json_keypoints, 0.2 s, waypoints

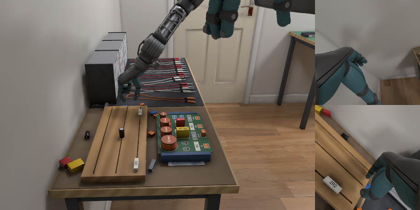R 401 -403 65, -3 -4 -100, 97 -24 -1, 17, tips 15 24 124, 15 70 125, 7 43 74, -10 40 66. L 449 242 459, 0 0 -100, -100 0 0, 96, tips 15 12 123, 21 -106 124, 4 -106 125, -13 -107 122. Base. Camera 702 497 514, -38 -81 -45, -90 43 -1
{"right": {"points": [404.6, -397.5, 185.1, 383.3, -398.3, 65.5, 419.6, -407.4, 65.0], "thumb": [14.7, 24.0, 124.0], "index": [15.5, 69.6, 125.0], "middle": [6.6, 43.4, 73.8], "ring": [-10.0, 40.0, 66.5]}, "left": {"points": [448.6, 242.3, 579.2, 390.6, 242.3, 459.2, 506.6, 242.3, 459.2], "thumb": [15.1, 12.0, 123.1], "index": [21.1, -105.7, 124.2], "middle": [4.0, -106.2, 125.3], "ring": [-12.5, -106.9, 121.5]}, "base": [0.0, 0.0, 0.000]}

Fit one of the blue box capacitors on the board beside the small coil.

{"right": {"points": [414.9, -418.5, 174.6, 393.1, -423.4, 55.2, 428.2, -437.4, 55.4], "thumb": [14.8, 23.5, 124.5], "index": [14.7, 69.8, 125.5], "middle": [6.6, 43.4, 73.2], "ring": [-10.0, 40.0, 66.9]}, "left": {"points": [448.7, 242.5, 579.3, 390.7, 242.5, 459.3, 506.7, 242.5, 459.3]}, "base": [0.1, 0.1, 0.000]}
